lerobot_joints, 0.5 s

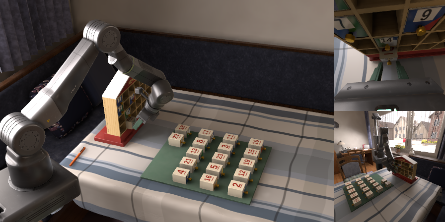R joints 4 63 66 35 70 -131, 597 32 81, -20 55 -81, 94 34 0, 37. Torso joints 499. Base. Camera -463 -1225 1134, 60 61 -52, 69 -72 -5
{"j1.pos": 3.6, "j2.pos": 63.4, "j3.pos": 66.3, "j4.pos": 34.6, "j5.pos": 69.9, "j6.pos": -131.4, "grip.pos": 33, "t1.pos": 499.3, "forward.pos": 0.0, "left.pos": 0.0, "turn_left.pos": 0.0}

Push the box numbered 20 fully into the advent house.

{"j1.pos": 3.5, "j2.pos": 63.5, "j3.pos": 66.2, "j4.pos": 34.6, "j5.pos": 70.0, "j6.pos": -131.3, "grip.pos": 24, "t1.pos": 499.3, "forward.pos": -0.2, "left.pos": 0.0, "turn_left.pos": 0.0}
